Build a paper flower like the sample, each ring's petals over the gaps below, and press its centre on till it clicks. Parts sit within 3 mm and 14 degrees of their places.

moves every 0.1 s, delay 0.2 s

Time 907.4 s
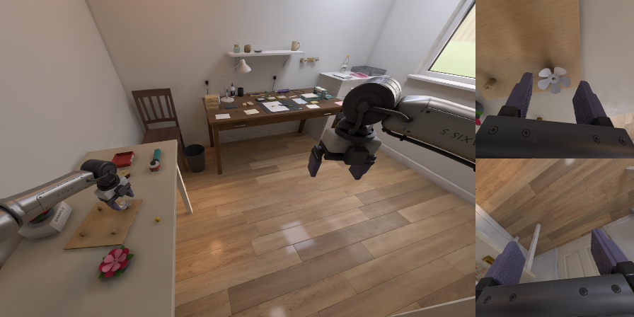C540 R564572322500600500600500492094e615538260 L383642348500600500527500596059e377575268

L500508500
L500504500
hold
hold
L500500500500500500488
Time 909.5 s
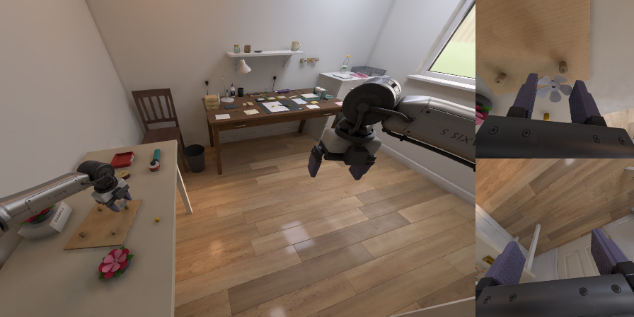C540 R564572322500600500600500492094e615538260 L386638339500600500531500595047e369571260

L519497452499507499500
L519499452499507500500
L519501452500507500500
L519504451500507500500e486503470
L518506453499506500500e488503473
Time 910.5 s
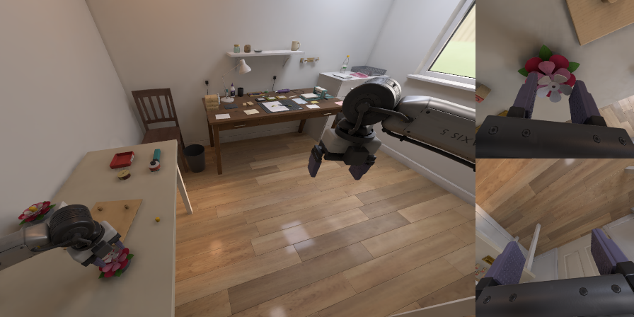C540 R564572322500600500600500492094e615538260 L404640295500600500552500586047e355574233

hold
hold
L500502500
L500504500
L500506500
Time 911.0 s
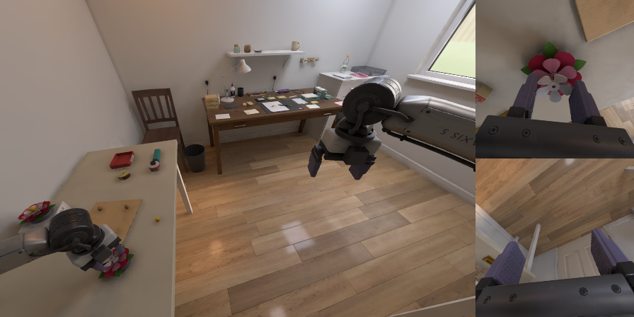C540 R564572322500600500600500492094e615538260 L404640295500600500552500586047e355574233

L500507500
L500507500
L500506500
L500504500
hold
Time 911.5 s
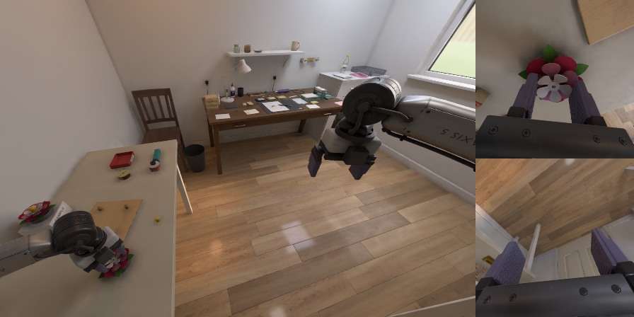C540 R564572322500600500600500492094e615538260 L404643295500600500552500586047e355575234

hold
hold
L500500500500500500510
hold
hold
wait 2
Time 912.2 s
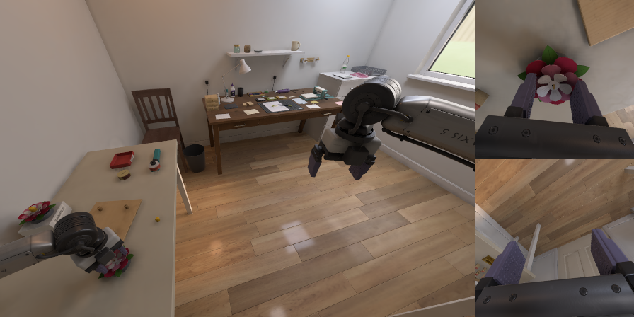C540 R564572322500600500600500492094e615538260 L404644295500600500552500586057e355575234

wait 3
L500497500
L501494502500500500469
L507488515
L513484530
L518485542
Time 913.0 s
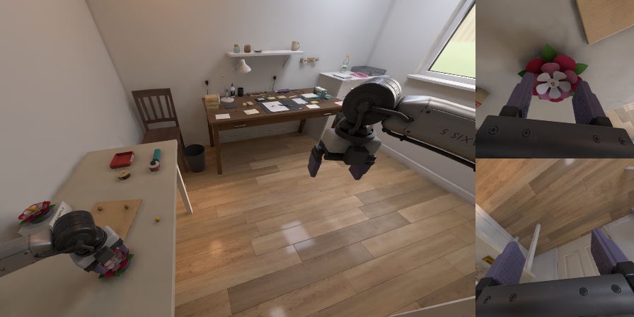C540 R564572322500600500600500492094e615538260 L405642296500600500552500586057e355574234

L521490546
L522496546e526490543
L521500546
L520507545
L519515541
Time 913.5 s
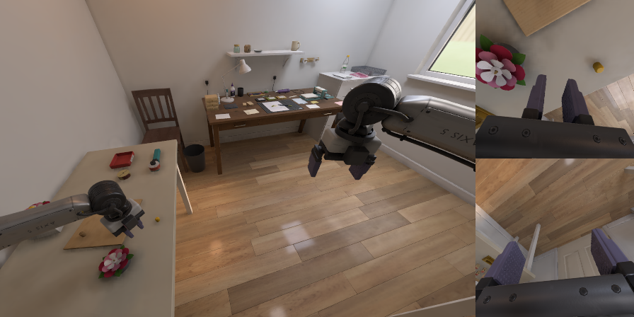C540 R564572322500600500600500492094e615538260 L415637321500600499552500586026e368569258

L514522529
L507523516
L501516505
hold
hold
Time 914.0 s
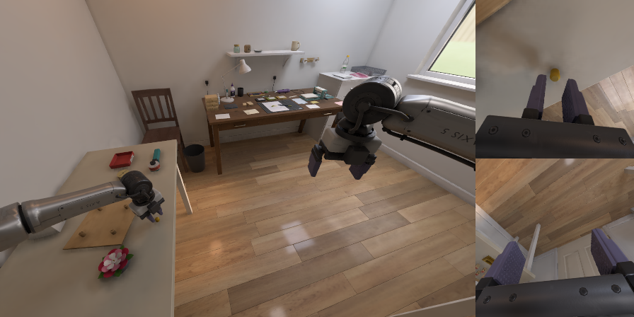C540 R564571322500600500600500492094e615538260 L421645334500600499552500586026e378573270

hold
L500504500
L499509500
L499512500
L499512500
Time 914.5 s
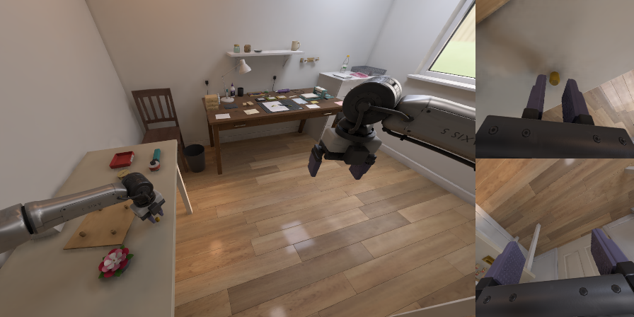C540 R564571322500600500600500492094e615538260 L421647334500600500552500586026e378573270

L500508500
hold
hold
L500500500500500500474
hold
hold
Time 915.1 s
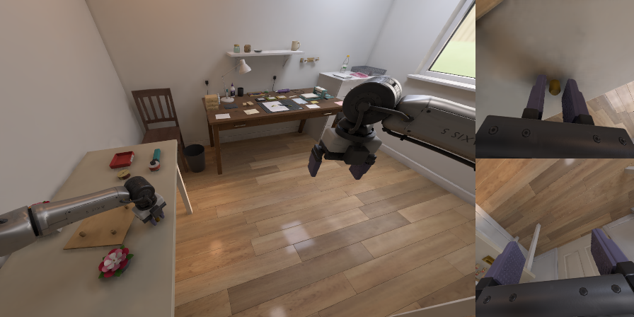C540 R564571322500600500600500492094e615538260 L421651334500600500552500586026e379576270

hold
hold
hold
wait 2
L500493500
L500485500
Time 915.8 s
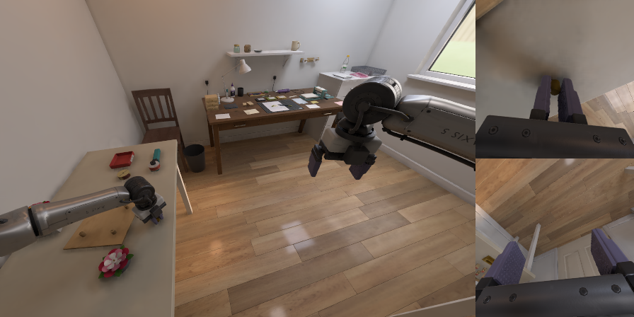C540 R564571322500600500600500492094e615538260 L421651334500600500552500586015e379576270

L500478501
L499475498e497486497
L494474487
L488477474
L483485463
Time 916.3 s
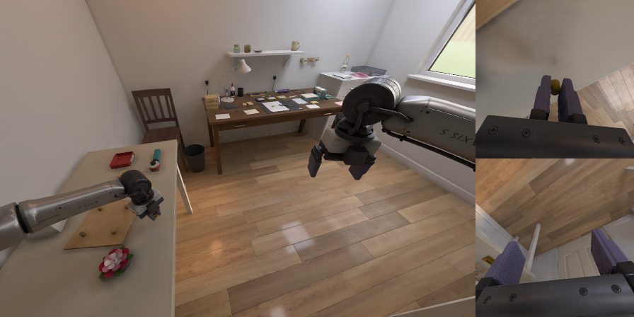C540 R564572322500600500600500492094e615538260 L421642333500600500552500586015e378572269

L481490457
L481495455
L481498455
L480502456
L481505458
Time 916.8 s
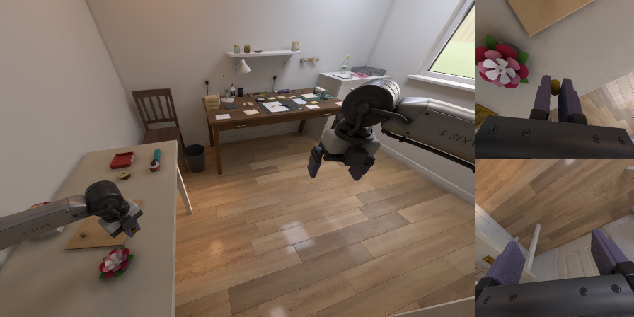C539 R561567323500600500600500491094e612533260 L408630313500600500553500585015e358566251

L485510466
L490512476
L495508489
hold
L500500500
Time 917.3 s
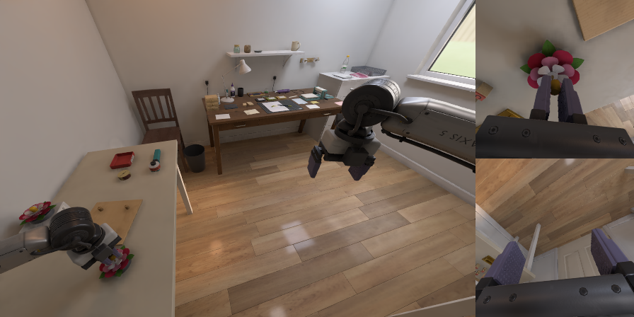C539 R561567323500600500600500491094e612533260 L402634298500600500553500585015e351569237

hold
hold
L500502500
L500504500
L500506500
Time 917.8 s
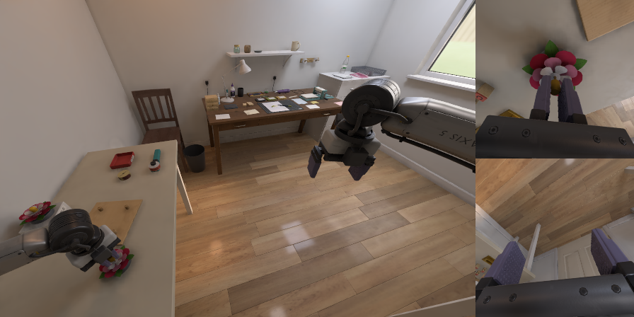C539 R561567323500600500600500491094e612533260 L401635298500600500553500585015e351569236

L500506500
L500505500
L500504500
L500503500
hold
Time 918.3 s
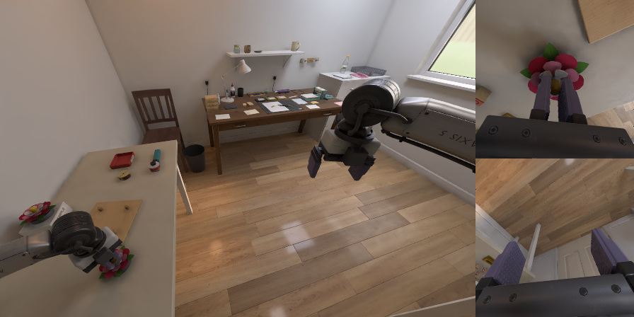C539 R561567323500600500600500491094e612533260 L401637298500600500553500585015e351570237

hold
L500502500
L500503500
L500505500
L500506500
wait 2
L500503499
L500500499500500500510
L500500499500500500509
hold
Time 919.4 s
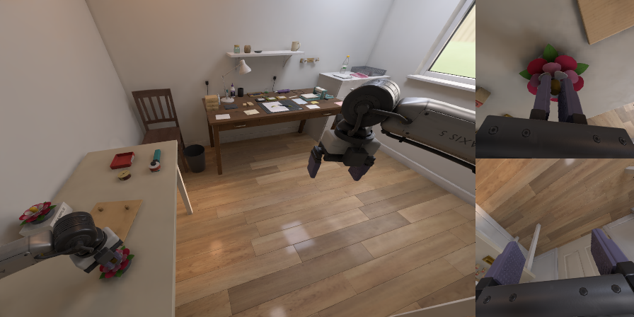C539 R562567323500600500600500491094e612533260 L401638298500600500553500585015e351570237

hold
hold
hold
L500499500
L500494500
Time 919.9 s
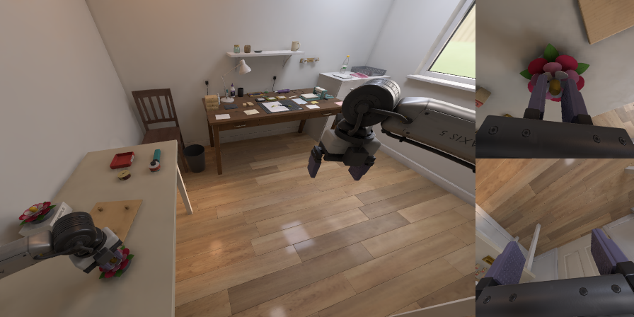C539 R561567323500600500600500491094e612533260 L401638298500600500553500585024e351570237

L500489500
L500491500
hold
hold
L500500500500500500477
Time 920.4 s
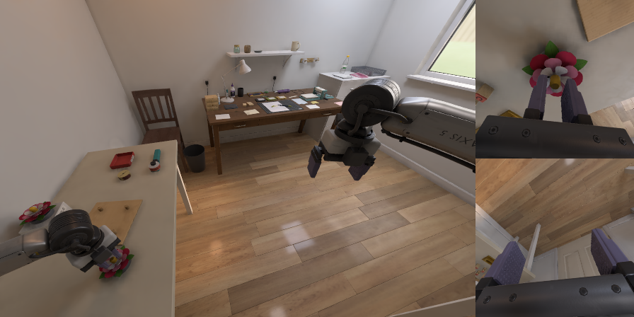C539 R561567323500600500600500491094e612533260 L401634298500600500553500585024e351570236

hold
hold
hold
hold
hold
hold
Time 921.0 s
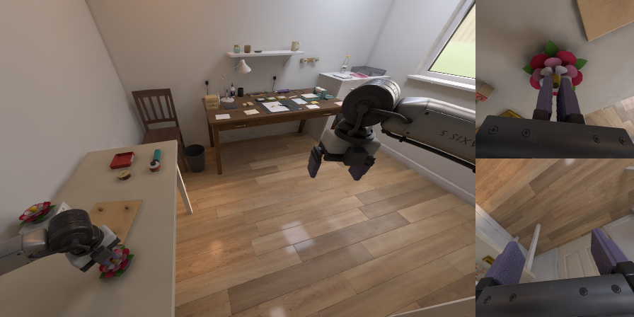C539 R561567323500600500600500491094e612533260 L401634298500600500553500585006e351570236

hold
L500501500
L500504500
L500506501
L500507501
L500508500
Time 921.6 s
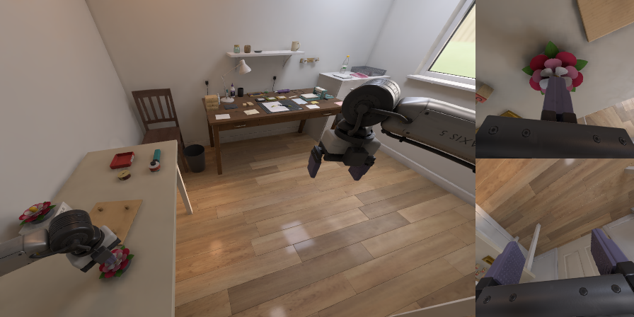C539 R561567323500600500600500491094e612533260 L401635298500600500553500585000e351570236

L500511499
L500514499
hold
hold
L500505499
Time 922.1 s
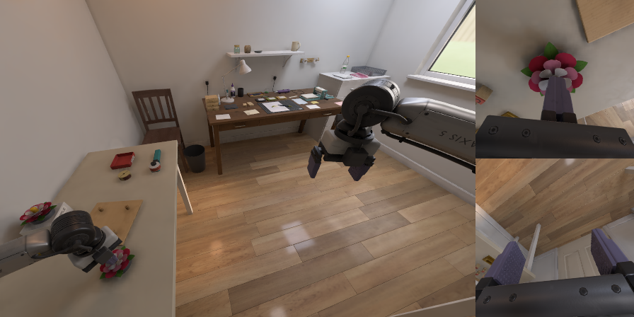C539 R561567323500600500600500491094e612533260 L402636298501600500553500585000e351570236

L500498499500500501523
L500496500
hold
hold
hold
hold
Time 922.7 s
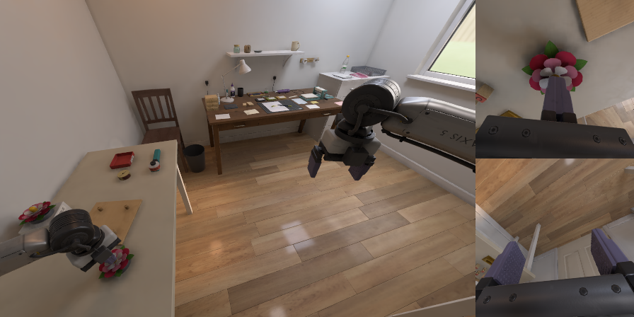C539 R561567323500600500600500491094e612533260 L401635298500600500553500585001e351570236

hold
hold
L500501500
L500506500
L500511500
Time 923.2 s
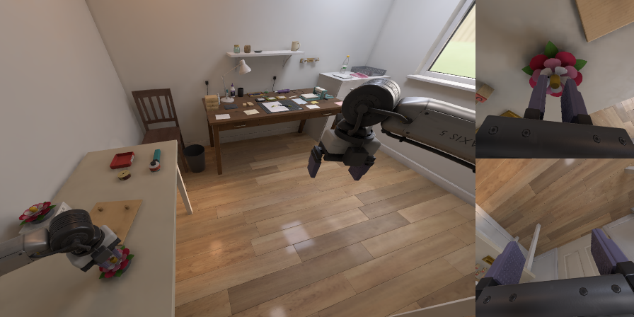C539 R561567323500600500600500491094e612533260 L401635298500600500553500585023e351570236

L500509500
hold
hold
L500500500500500500477
hold
hold
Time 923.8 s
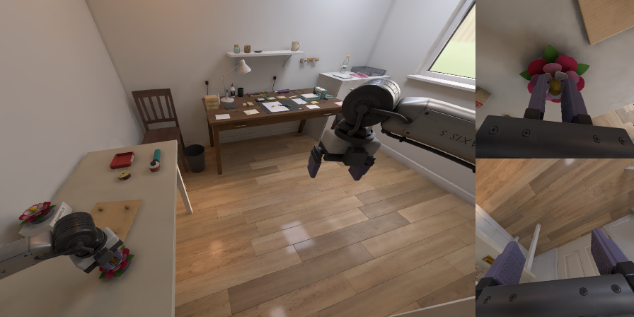C539 R561567323500600500600500491094e612533260 L401638298500600500553500585023e351570237

hold
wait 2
L500499500
L500498500
L500497500
L500497500
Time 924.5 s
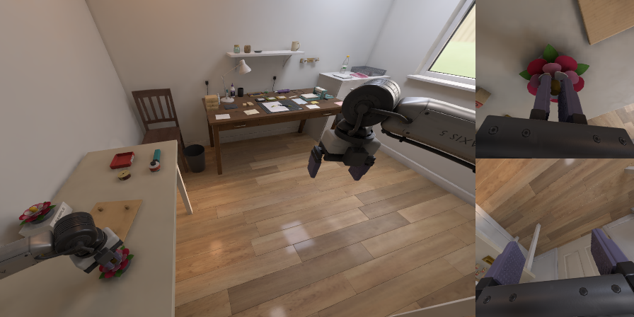C539 R561567323500600500600500491094e612533260 L401638298500600500553500585015e351570237

hold
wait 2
L500501500
L500502500500500500520
L500502500
hold
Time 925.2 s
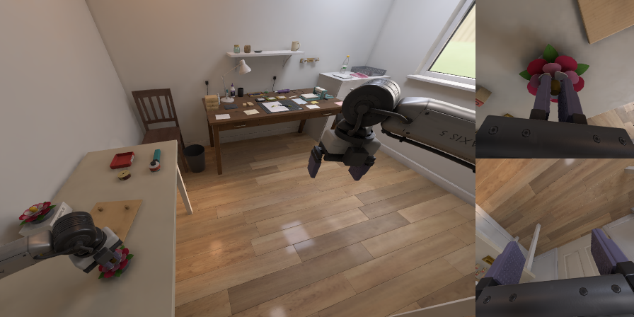C539 R561567323500600500600500491094e612533260 L401638298500600500553500585015e351570237

hold
hold
hold
hold
hold
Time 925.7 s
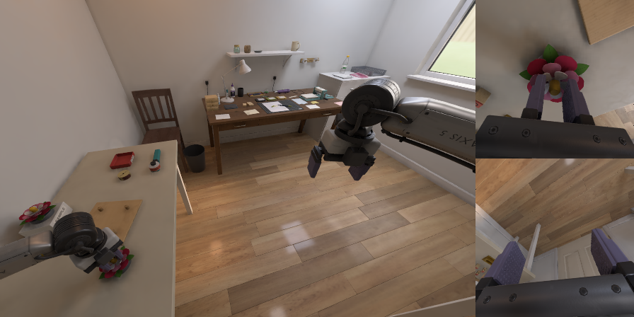C539 R561567323500600500600500491094e612533260 L401638298500600500553500585034e351570237

L500499500
L500492500
L500482500500500500540
Re499500500 L500472500500500500540e498492495
L500464500500500500540
L500459501500500500540
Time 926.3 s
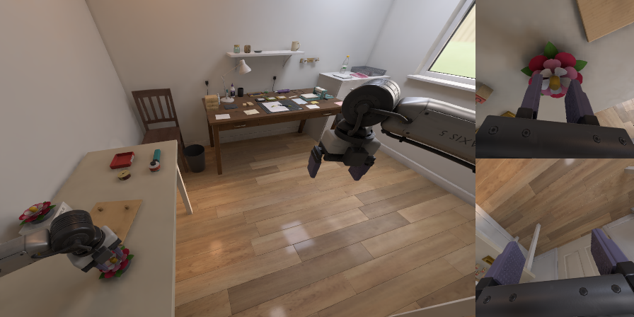C539 R561567323500600500600500491094e612533260 L401633298500600500553500585035e351569236

L500459500500500500540
L500465500500500500540
L500473500500500500532
L500485500
hold
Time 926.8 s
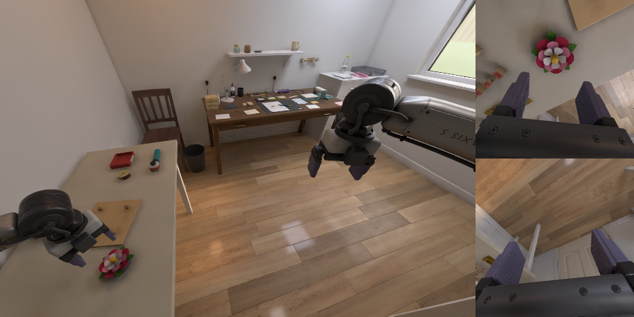C539 R561567323500600500600500491094e612532260 L401612298500600500553500585076e350565234

hold
hold
hold
hold
hold
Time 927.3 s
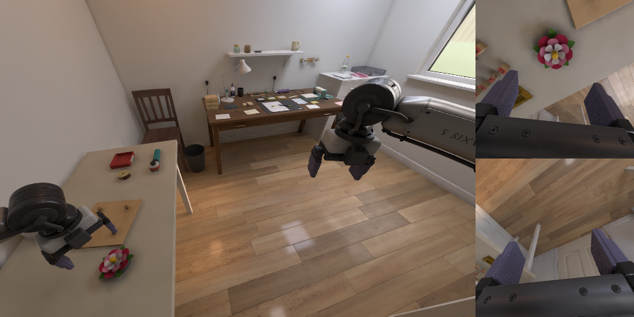C539 R561567323500600500600500491094e612532260 L401610298500600500553500585094e350565234

hold
hold
hold
hold
hold
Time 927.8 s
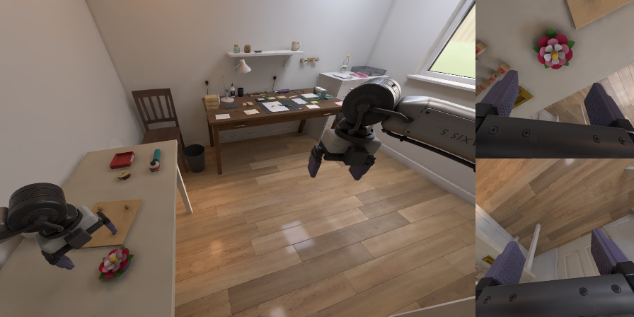C539 R561567323500600500600500491094e612532260 L401610298500600500553500585094e350565234

done
